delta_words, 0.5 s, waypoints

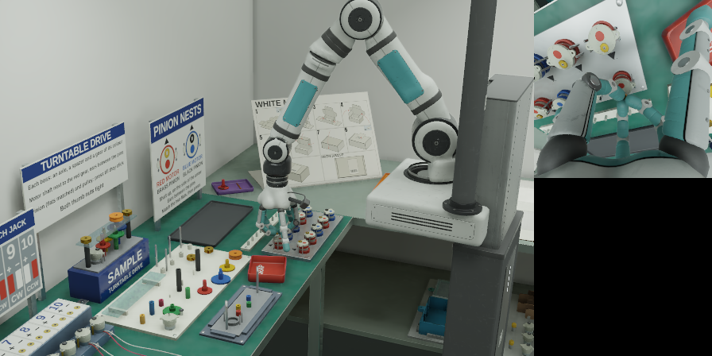R 31 837 1803, 0 100 0, -100 0 10, 6, tips 0 -9 133, 107 -34 135, 7 9 133, -7 9 133, -103 -34 138. Camera 885, 0 35 94, 100 0 0

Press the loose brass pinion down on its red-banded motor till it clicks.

R left 2 down 5 away 1 cw 10 close 6t500502499i500500500m498498499r502498499l500500500
